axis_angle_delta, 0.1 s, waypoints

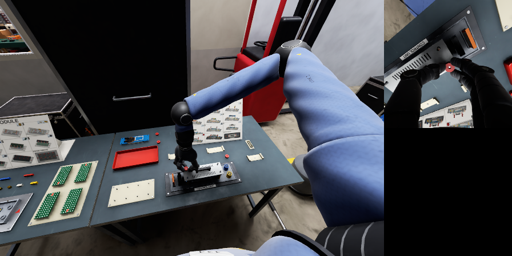R 542 -74 99, 0 0 -100, 59 81 0, 9, tips 0 -16 175, 15 14 177, -15 16 177. Base. Head -12 43. Camera 138 -22 776, 71 -14 -68, -20 -98 0

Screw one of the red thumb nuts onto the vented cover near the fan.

position: 0.0 0.0 0.0; rotation: 0.01 0.00 1.00 5.1; gripper: 0.0; thumb: 0.0 1.0 -0.4; index: 0.0 -0.7 -0.2; middle: 0.0 -0.9 -0.3
base: 0.0 0.0 0.0
head: -0.1 0.0
